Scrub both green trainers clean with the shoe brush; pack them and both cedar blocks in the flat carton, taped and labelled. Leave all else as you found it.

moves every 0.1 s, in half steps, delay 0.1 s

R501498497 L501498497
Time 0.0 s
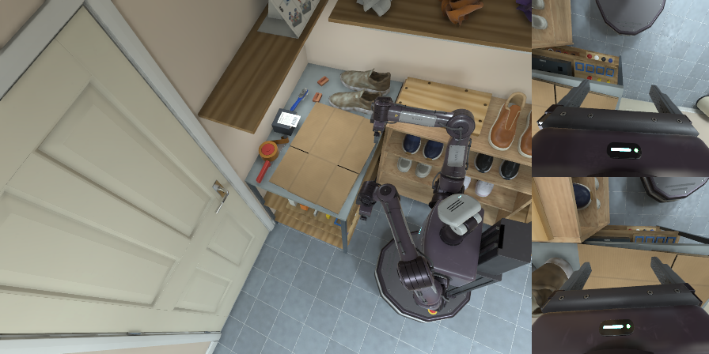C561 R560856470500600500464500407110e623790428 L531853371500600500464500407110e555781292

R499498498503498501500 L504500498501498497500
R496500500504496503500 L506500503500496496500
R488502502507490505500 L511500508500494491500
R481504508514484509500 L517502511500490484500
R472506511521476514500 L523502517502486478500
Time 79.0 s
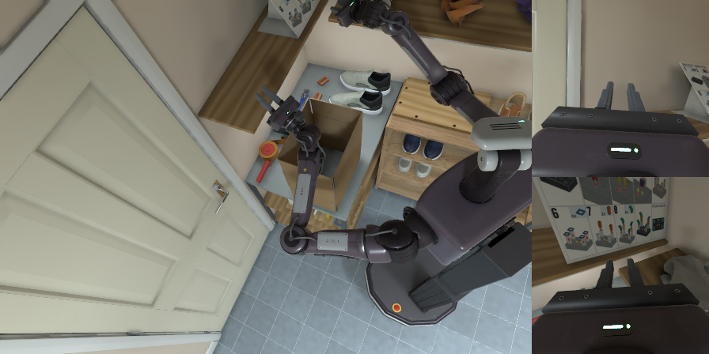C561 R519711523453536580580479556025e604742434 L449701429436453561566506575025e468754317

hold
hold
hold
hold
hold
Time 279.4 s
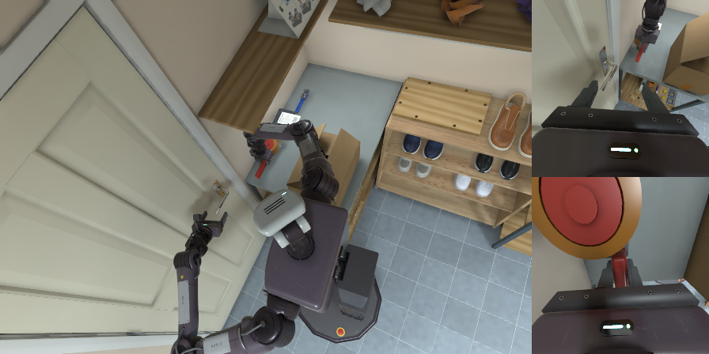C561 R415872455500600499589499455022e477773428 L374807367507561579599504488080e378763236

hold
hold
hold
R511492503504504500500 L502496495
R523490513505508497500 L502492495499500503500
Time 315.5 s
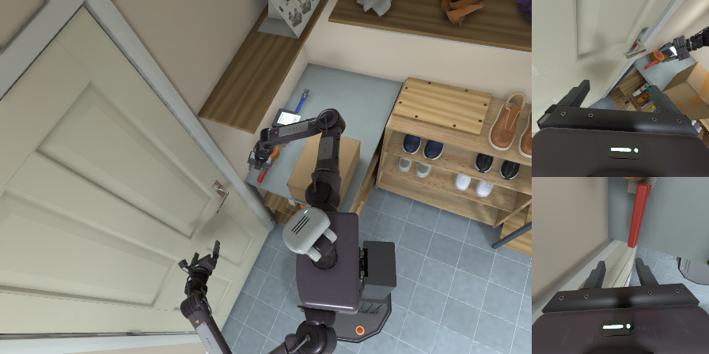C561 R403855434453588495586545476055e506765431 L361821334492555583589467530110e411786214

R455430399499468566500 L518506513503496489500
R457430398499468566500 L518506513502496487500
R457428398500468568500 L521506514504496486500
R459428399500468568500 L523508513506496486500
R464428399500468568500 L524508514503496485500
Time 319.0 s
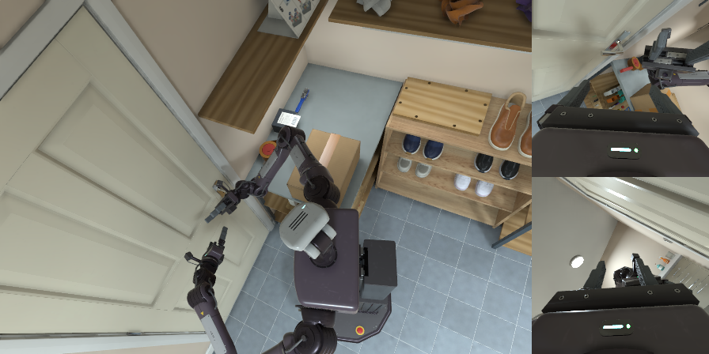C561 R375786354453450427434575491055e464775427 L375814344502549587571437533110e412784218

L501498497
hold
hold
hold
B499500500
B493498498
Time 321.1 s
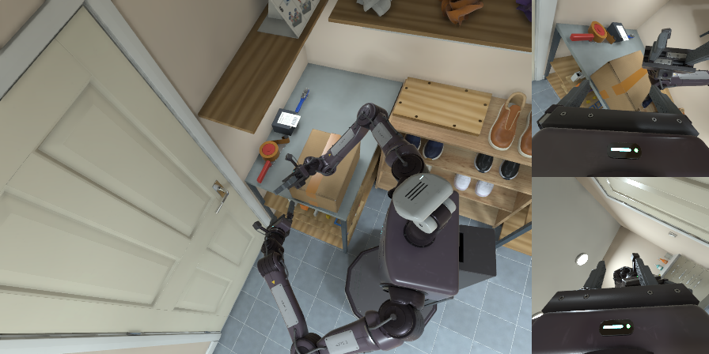C561 R447785377445450433434575498055e542773437 L446813367512549586574437525110e467782237

B499485498
L511496503 B496476495
B494468493
B493461492
B492456492
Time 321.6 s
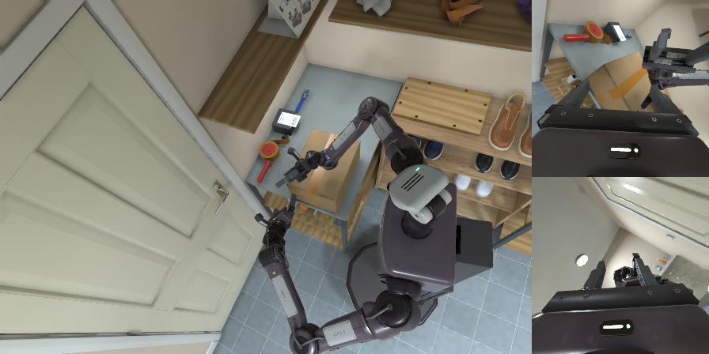C561 R450786386444450434434575500055e548773447 L449813377514548586574437523110e470782248

B492451491
B492448490
B491445489
B491443489
B491443489
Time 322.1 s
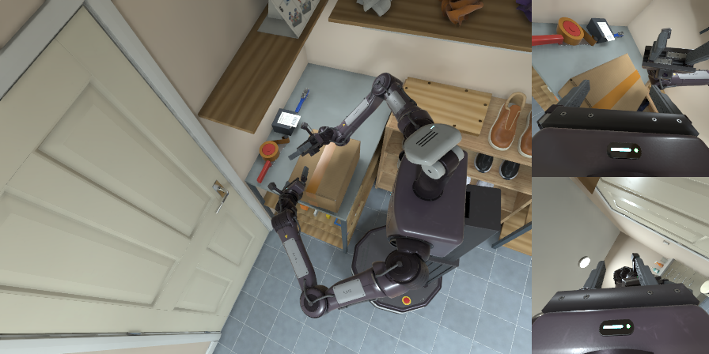C561 R465786417441450436434575502055e565773473 L464813407517549586575437521110e479782277

B491444489
B491445489
B491448490
B492452491
B493457492
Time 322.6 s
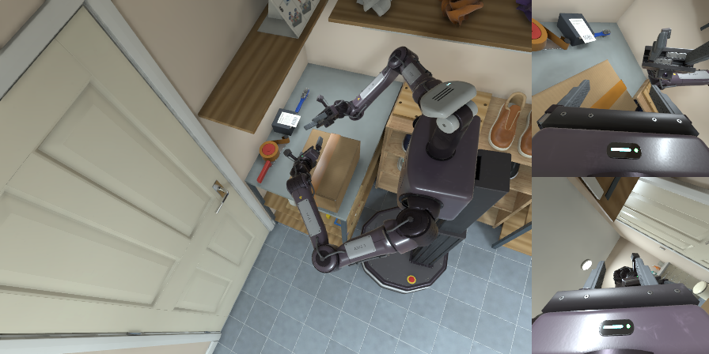C561 R483786451439450439434575505055e585773502 L481813441521549585576437518110e490782310

B494463493
B495470494
B497477495
B498485497
B499493499
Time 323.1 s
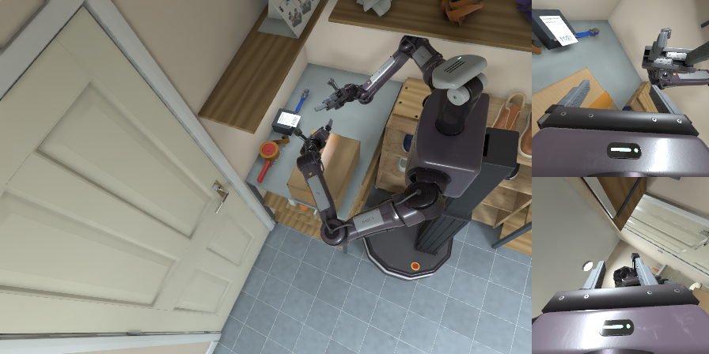C561 R495786471437450440434575506055e597773520 L493813461523549584576437516110e498782329

hold
hold
hold
hold
hold
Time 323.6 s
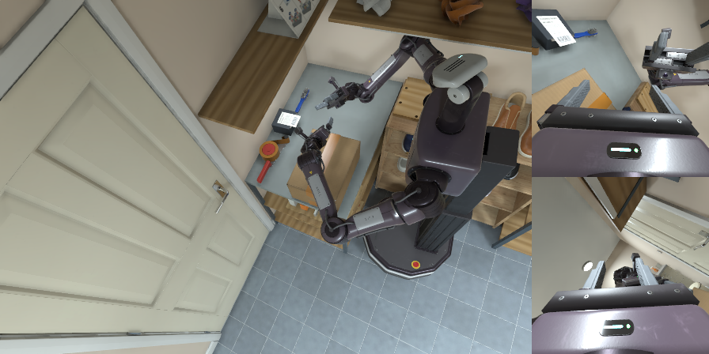C561 R495786471437450440434575507055e598773521 L493813462523549584576437515110e499782331

hold
hold
hold
R495506498500502500475 L501500490499502503460
R489514506500504500500 L503502485497504504460
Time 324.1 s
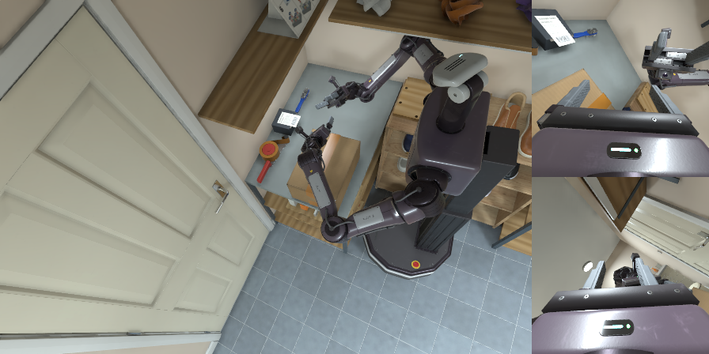C561 R495786472437450440434575507055e599773521 L494813463523549584576437515110e499782331

R481530515501506497500 L505502479495504507460
R468546522500510496500 L505504472492506511500
R459564529497516495500e471558475 L508506464491508512460
R454580536494520494500e477578465 L509508457490510515460
R455592543492526493500e482588453 L510512447485514519460
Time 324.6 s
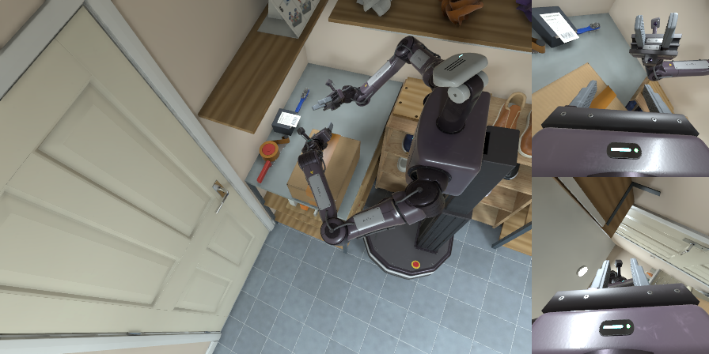C561 R488797478431451446437577511030e593781518 L494814457523555580582444515077e498779328

R458598548488530491500e481588444 L510514438483516523460
R465604548483534486500 L510514431482518526460
R470606550479536482500 L512516425480520527460
R474608553474540478500 L513514423478520527460
R476612552473540471500 L511516424478520527471
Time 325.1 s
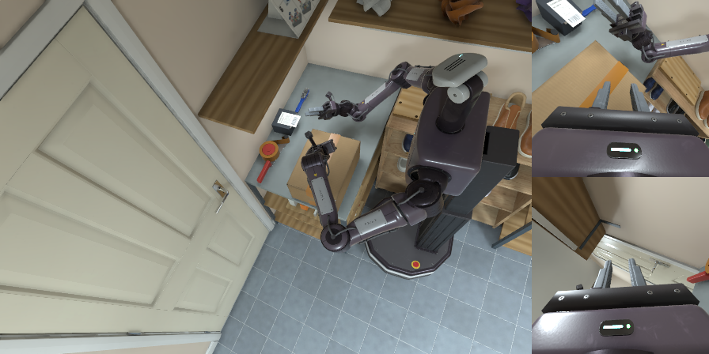C561 R476825492415455474450585517030e589803504 L497819440520572566594466508029e498771320

R477612554474538464500 L509514429480518527500
R477610554474538460500 L508512434482516526500
R482600546479532461500 L507510446484514520500
R489586538483526464500e490502494 L506508456486512517500
R494570531486522469500e490498499 L506506465489510513500
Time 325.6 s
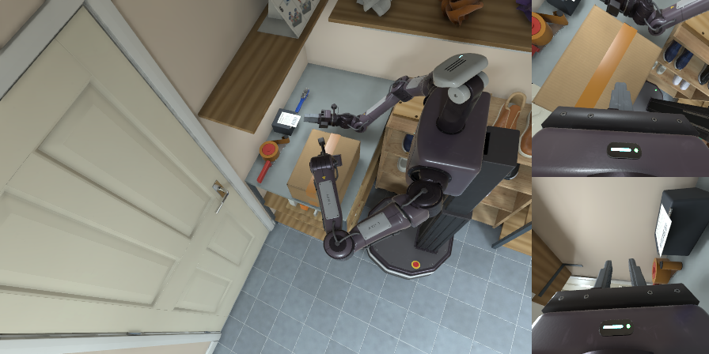C561 R470855506402483514484599507030e589812494 L499823421510586549599491496000e500765314

R498552522489516476500 L505506472492508511500
R500534513494510485500 L505504479495504507500
R500518509497506490500 L503500485496502505500
R501508502 L501500490
hold
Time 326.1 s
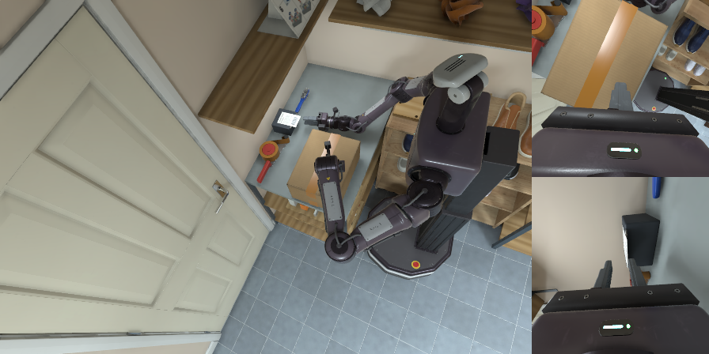C561 R469869512404505528504600499030e588812494 L500824414505590542600499490000e501763311

R502498499
hold
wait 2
L504498500
R503496501 L505498502
hold
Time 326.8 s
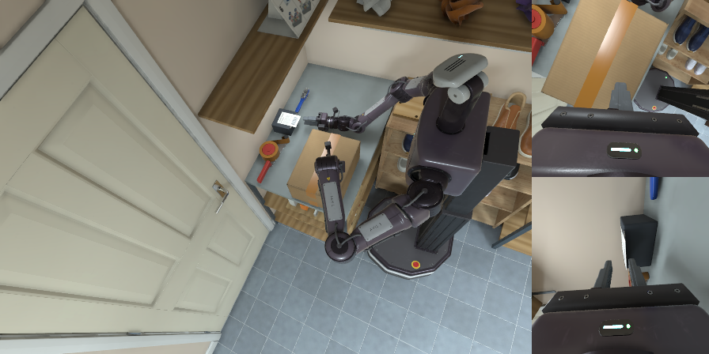C561 R469869512404505528505600499030e587812494 L500824414505591542600499490000e501763311

hold
hold
R494502501
R484506504
R473510505
R466510509
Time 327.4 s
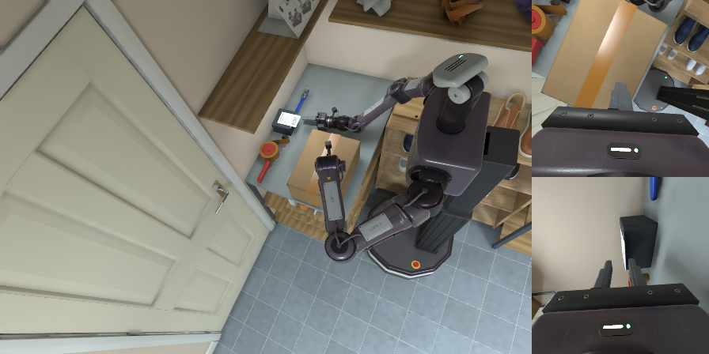C561 R467870513404505528505600499030e585812492 L500824414505591542600499490000e501763311

R466508509
R470502507
R478500505
R487498505
hold
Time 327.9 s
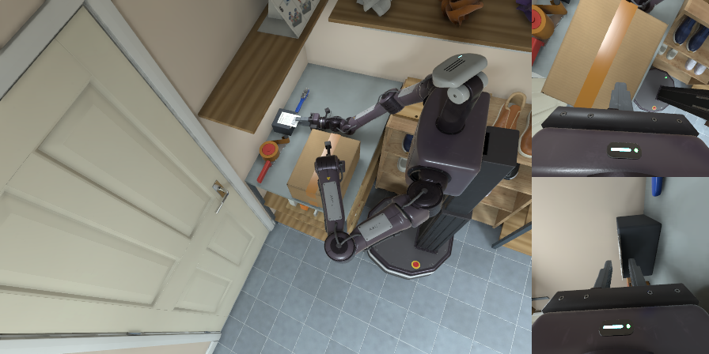C561 R458872516404505528505600499030e574814481 L500824414505591542600499490000e501763311

R502496499
hold
hold
hold
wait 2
R506494499
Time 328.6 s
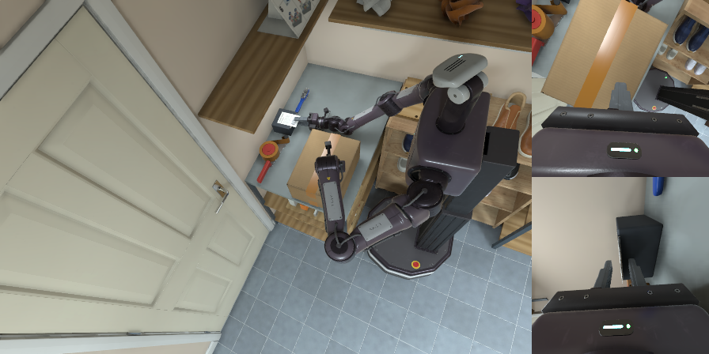C561 R457872516404505528505600499030e572814479 L500824414505591542600499490000e501763311

hold
hold
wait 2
R503496496500500500470
hold
R504496498
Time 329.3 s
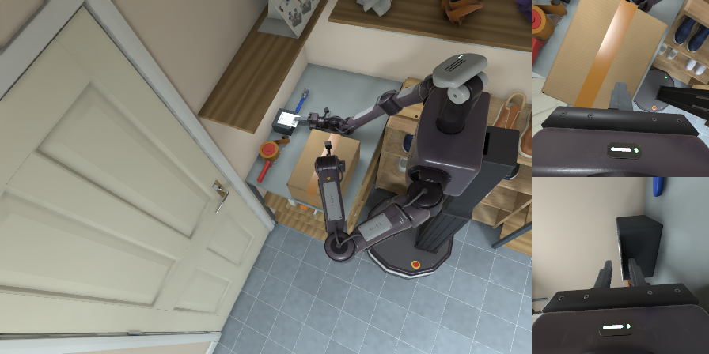C561 R457872516404505528505600499030e573814480 L500824414505591542600499490000e501763311

hold
hold
hold
hold
hold
